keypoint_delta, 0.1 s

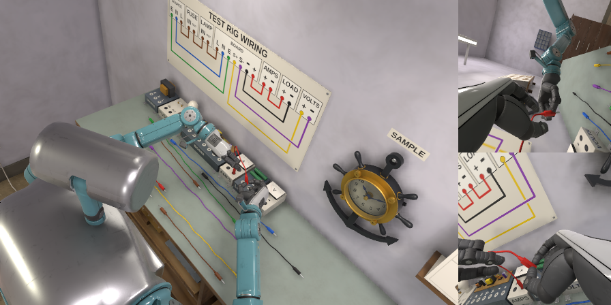R 187 969 763, -42 32 85, 89 0 45, 1, tips 18 34 106, 19 56 108, 6 44 65. L 143 924 790, 67 73 -14, -39 50 77, 13, tips 15 -27 125, 15 -66 126, 6 -44 74. Base. Camera 1136, 10 73 67, 99 -13 0

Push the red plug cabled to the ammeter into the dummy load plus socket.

R500500500504500502496500498t500504499i501495497m500500500 L515504487502499494505491489t500500500i500500500m500500500 B500500500
